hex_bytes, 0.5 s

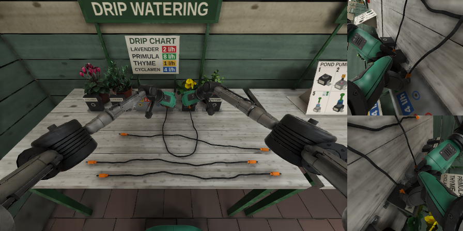R 92 477 588, 15 79 59, -98 19 -1, 0, tips 18 38 123, 17 59 125, 7 45 62, -10 43 56, -22 42 51. L -36 477 590, -14 74 66, -98 -19 1, 0, tips 17 -38 124, 16 -59 126, 7 -45 63, -10 -43 56, -22 -42 51. Base. Head 0 40. Camera 540, 0 69 73, 100 0 0

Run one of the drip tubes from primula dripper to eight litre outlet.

8AE84D780800800800FFF7E27148987C28EC8A28008008007F48037F07FB8007F48377F57A9800800800FFF7E28ED89D7C97188B380080080080080080080080080080A7FF800800800
